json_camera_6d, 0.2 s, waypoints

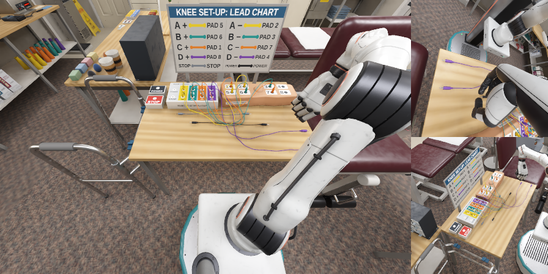R 450 -120 700, -3 19 98, -55 81 -18, 2, tips 24 49 154, 26 84 156, 9 61 105, -14 57 93, -30 55 84. Base. Head 0 54. Camera 625, 0 -58 -81
{"arm": {"position": [0.450, -0.120, 0.700], "rotation": [0.832, 0.548, -0.082, -0.554, 0.813, -0.179], "gripper": 0.002, "thumb": [0.024, 0.049, 0.154], "index": [0.026, 0.084, 0.156], "middle": [0.009, 0.061, 0.105], "ring": [-0.014, 0.057, 0.093], "little": [-0.030, 0.055, 0.084]}, "base": [0.000, 0.000, 0.000], "head": [0.001, 0.951]}

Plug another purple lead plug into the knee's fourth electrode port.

{"arm": {"position": [0.460, -0.099, 0.689], "rotation": [0.893, 0.418, -0.165, -0.448, 0.862, -0.239], "gripper": 0.002, "thumb": [0.025, 0.049, 0.155], "index": [0.025, 0.084, 0.156], "middle": [0.009, 0.061, 0.105], "ring": [-0.014, 0.057, 0.094], "little": [-0.030, 0.055, 0.085]}, "base": [0.000, 0.000, 0.000], "head": [0.000, 0.951]}
